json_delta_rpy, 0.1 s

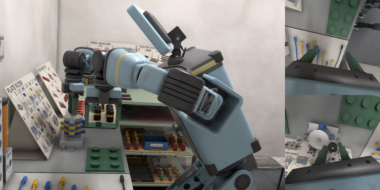R 556 33 159, 0 -1 -100, -41 91 -1, 36. L 441 273 186, 0 0 -100, -100 1 0, 88. Base. Camera 467 1206 484, -16 -97 -20, -99 14 9

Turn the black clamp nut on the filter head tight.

{"right": {"rotation": {"roll": 0.0, "pitch": 0.0, "yaw": 0.1}, "grip": 0.14}}
